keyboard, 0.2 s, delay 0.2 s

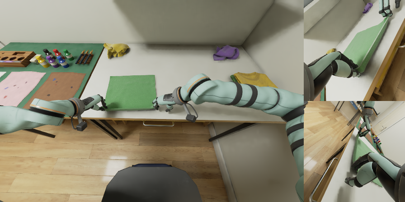R 47 411 216, 0 100 6, -96 -2 29, 31, tips 13 17 104, 17 62 105, 4 61 105. L -222 416 224, 10 99 10, -39 13 -91, 0, tips 12 -34 106, 19 -43 106, 3 -42 106. Base. Head 0 41. Camera 1222, 0 85 53, 100 0 0

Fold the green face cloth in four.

R> d1 r11 w1 k1 e6 x1
